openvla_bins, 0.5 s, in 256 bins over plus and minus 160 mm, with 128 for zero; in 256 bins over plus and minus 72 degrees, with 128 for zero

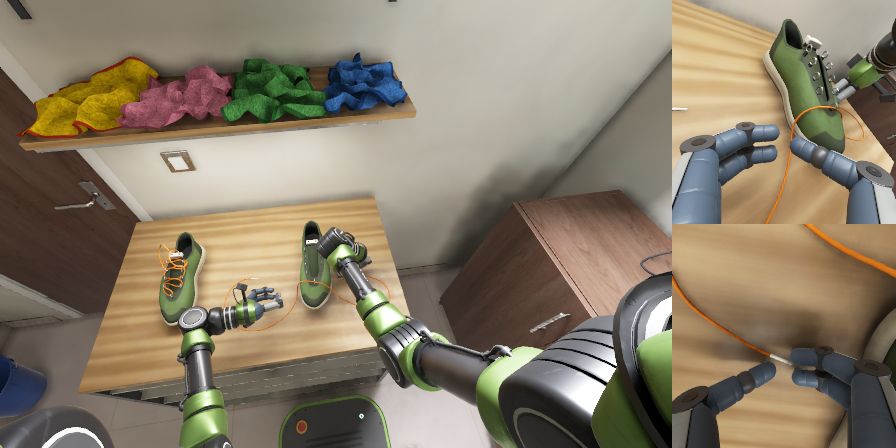R 57 170 990, 0 60 80, -93 29 -21, 14, tips 0 -16 129, 12 14 131, -12 14 131. L -185 216 876, 55 -24 80, 83 5 -55, 10, tips 0 14 130, 12 -13 131, -12 -13 131. Base. Camera 1785, 0 -60 -80

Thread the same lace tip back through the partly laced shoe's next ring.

135 125 118 138 162 178 27 128 128 128 128 128 128 128 128 128 128 128 128 128 128 128 21 128 128 128 128 128 128 128 128 128 128 128 128
